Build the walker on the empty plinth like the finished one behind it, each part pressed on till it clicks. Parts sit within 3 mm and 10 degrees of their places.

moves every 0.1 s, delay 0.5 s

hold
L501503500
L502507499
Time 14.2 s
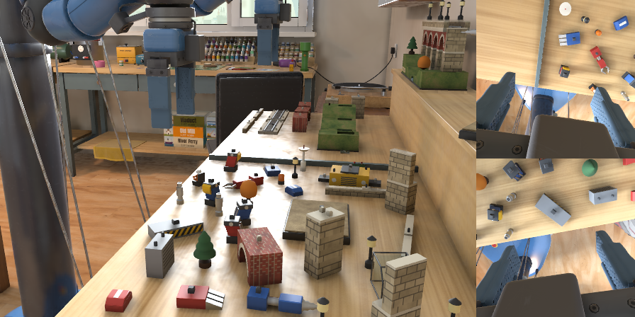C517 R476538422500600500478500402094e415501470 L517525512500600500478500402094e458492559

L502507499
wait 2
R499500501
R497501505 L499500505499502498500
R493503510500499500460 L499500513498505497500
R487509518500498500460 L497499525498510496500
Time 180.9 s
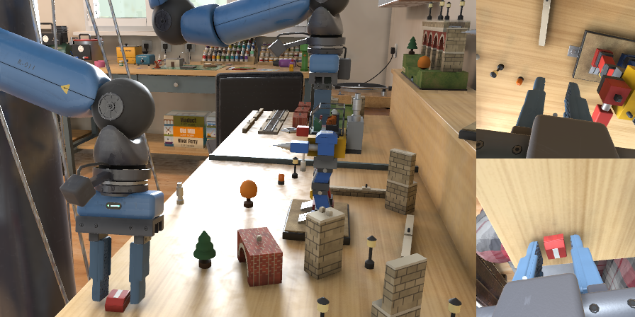C517 R463585374497597475599500487037e395494409 L539550462500600500479500402027e468502497

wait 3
R500494500
R501488502500503500500
R504484507500511500500
R506485512500518500500
R506493511500517500500
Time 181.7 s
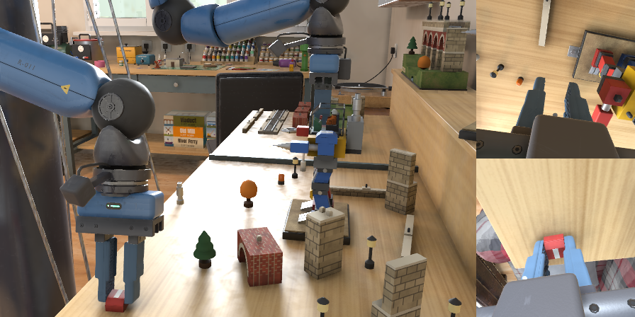C517 R463585374497597475599500487022e395494409 L539550462500600500479500402027e468502497

R504503507500511500500
R502508503
R500509501501501500500
R500505500
R500501500500500500500
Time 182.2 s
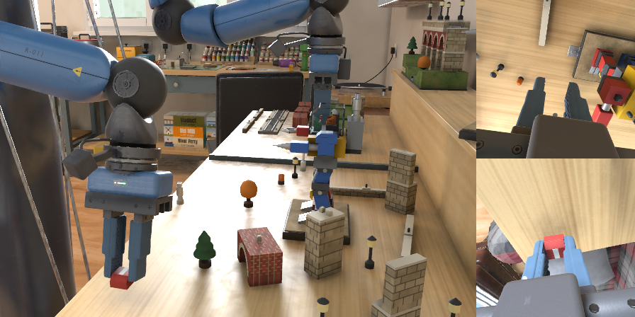C517 R465578378492597476594500466022e395495404 L539550462500600500479500402027e468502497

hold
hold
R500503500
R500507500
R500507500
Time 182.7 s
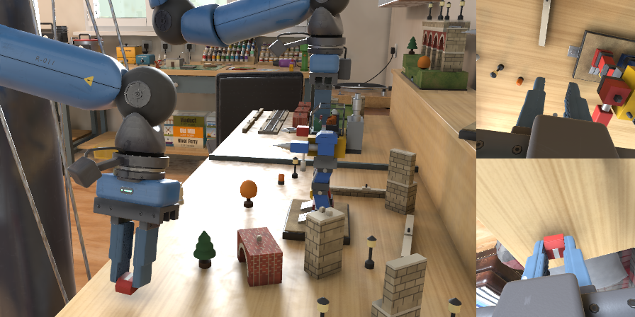C517 R466581379490597477593500462022e397496403 L539550462500600500479500402027e468502497

R499506500499500500513
hold
R500501500500500500500
hold
hold
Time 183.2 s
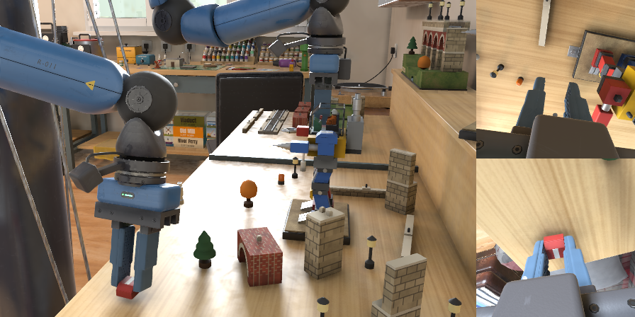C517 R466584379490597477593500462022e398496403 L539550462500600500479500402027e468502497

hold
hold
hold
R500491500 L493492498
R501482500500502500500 L484484496
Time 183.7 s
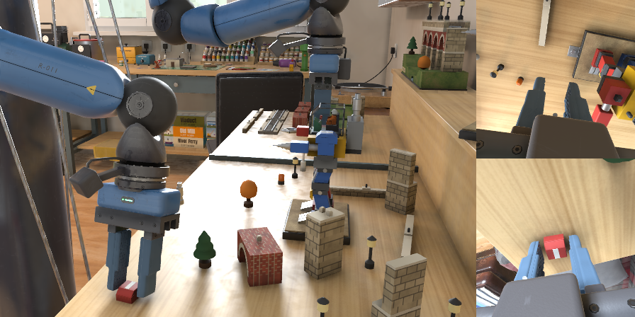C517 R466585379490597476593500462035e398496403 L539550462500600500479500402027e468502497

R502477499501509499500 L470482494
R505476499503517499511 L457485491
R510484499504528497500 L449492489
R514495498505538496500 L445501488
R517500497505543495500 L443512488
R518500496504544494500 L444521488
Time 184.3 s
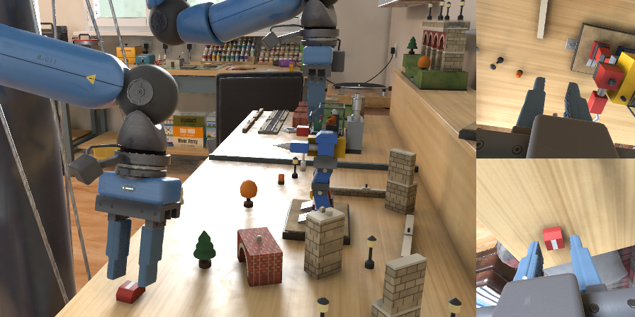C517 R466578378489597477590500457035e397496404 L532545460500600500479500402027e464503499

R519500496503544493500 L451531490
R519500495501545493500 L461538492
R518500495500543493500 L475540495
R516500496500538493500 L487536497
R512500496499527495500 L495526499
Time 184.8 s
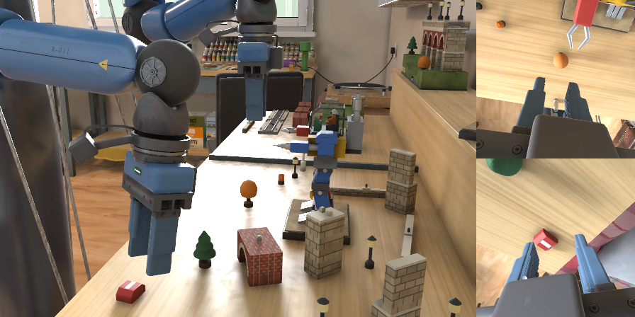C517 R474574377488599495541500409046e408499408 L502547454500600500479501402027e448503511

R507500497499517497500 L499516500
R504500499 L500507500
R501500500500502500500
L500500500
hold
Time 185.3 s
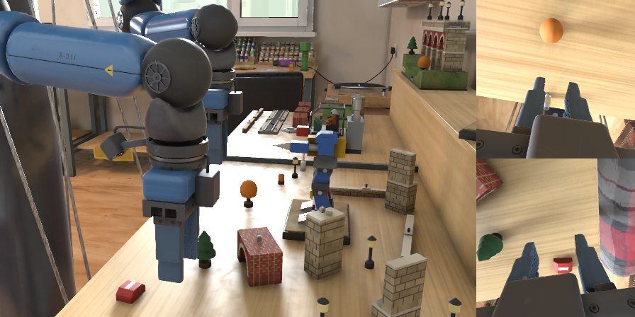C517 R483574374499600500469500405046e412500408 L490566451500600500479500402027e446502518

B498501500
B490501500
B476501499
R497498501 B463501499
B459502499
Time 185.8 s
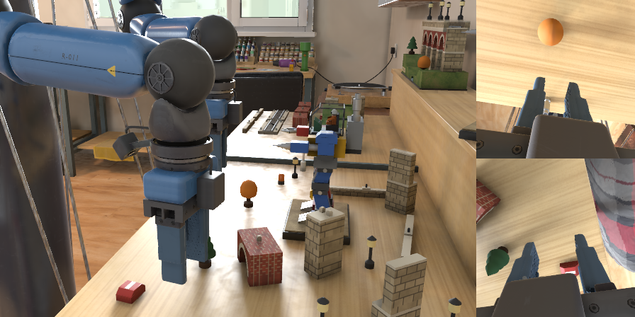C517 R484574374500600500462500407046e413501408 L490568451500600500479500402027e446502518

B465501499
B480500500
hold
hold
hold
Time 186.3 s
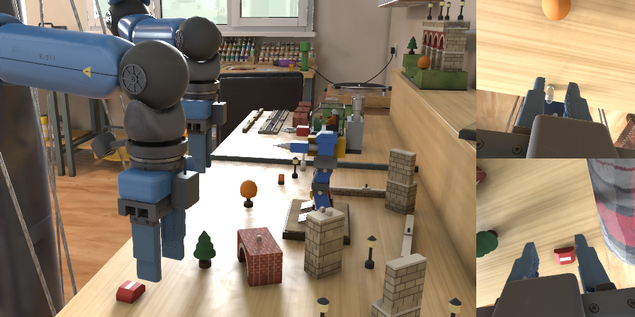C517 R471574377499600500462500407046e399501411 L477568455500600500479500402027e433502521

hold
hold
hold
hold
hold
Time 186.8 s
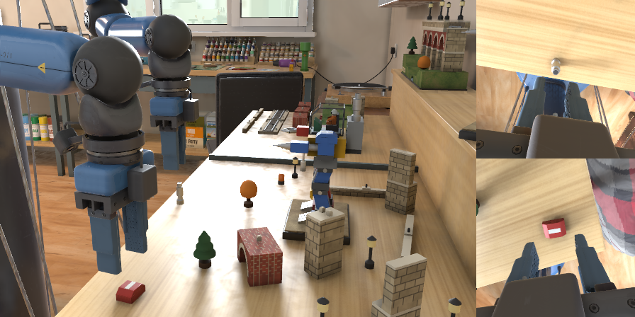C517 R466575378499600500462500407046e394501412 L473568455499600500479500402027e428502522

hold
L504501499 B500500500
L504503499
L504506500
R497499501 L501514501500501500500
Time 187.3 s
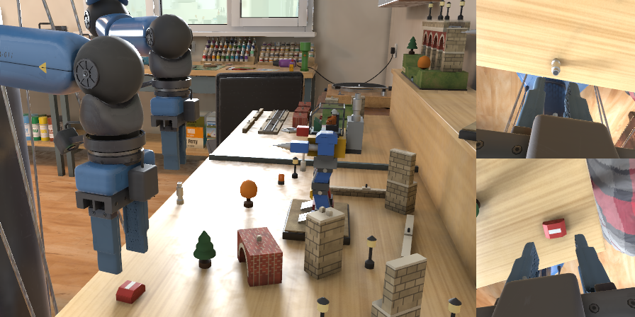C517 R464574379500600500462500407046e394501413 L470568456500600500479500402027e428502522

L500521500
L501525500500500500500
L502524500
L501518500
L500510500
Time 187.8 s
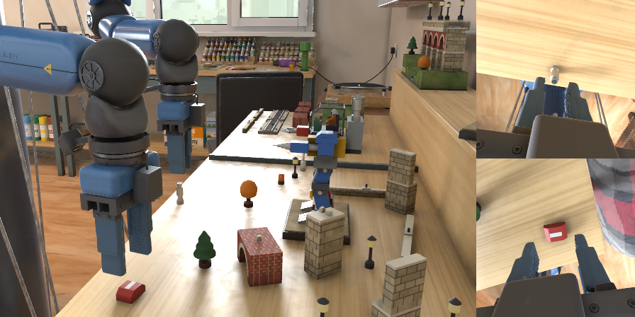C517 R465574379500600500462500407046e394501412 L473571456500600500478500402027e428502521

L499504500
L499501500
hold
L500500500500500500473
hold
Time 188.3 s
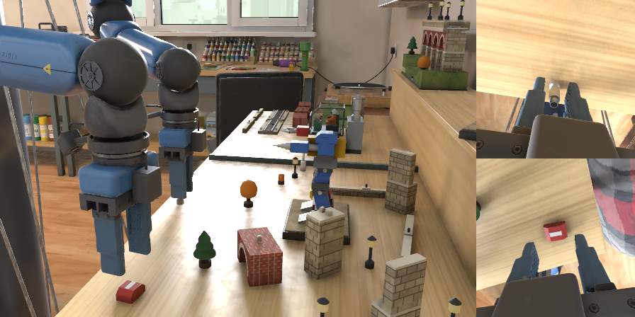C517 R465574379500600500462500407046e394501412 L473582456499600500478500402027e430502519

hold
hold
hold
hold
hold
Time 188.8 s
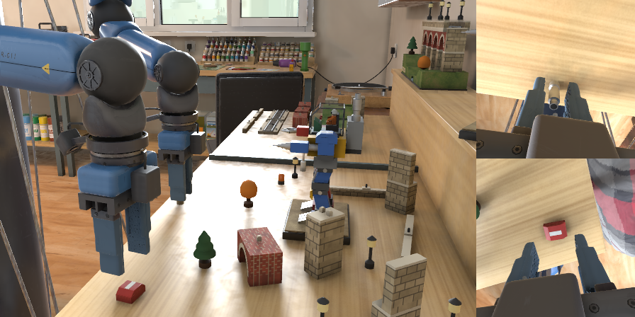C517 R465574379500600500462500407046e394501413 L473583456500600500478500402027e430502519

hold
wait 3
L501500499
hold
L500500500
hold
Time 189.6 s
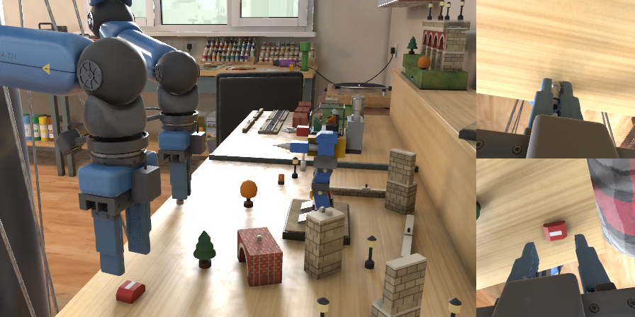C517 R465574379500600500462500407046e394501413 L473583456500600500478500402011e430502519

L500499500
L500495500
L500490500
L500481500
L500473500
L500465500
L501459500
L506457498500500500500
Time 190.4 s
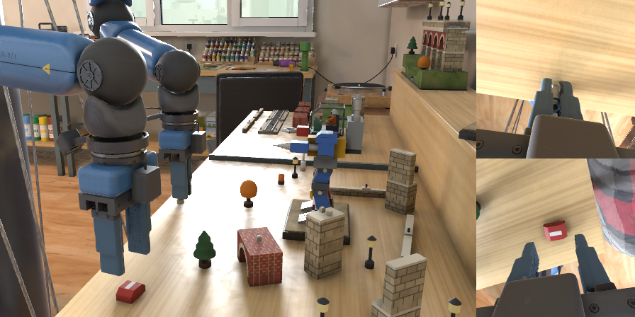C517 R465574379500600500462500407046e394501413 L473580455500600500478500402011e429502519

L513457496
L524457492499500499500
L533457489498500498500
L540457487497500496500
L544457485496500495500
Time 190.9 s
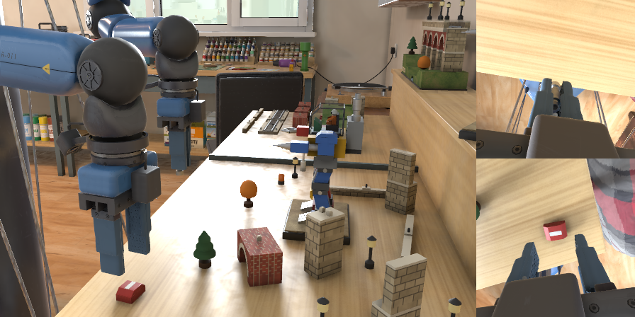C517 R465574379500600500462500407046e394501413 L474563455500600500478500402011e428502521

L546462485496500495500
L546468485496500495500
L546478486497500496500
L545486486499500497500
L544493486502500500500
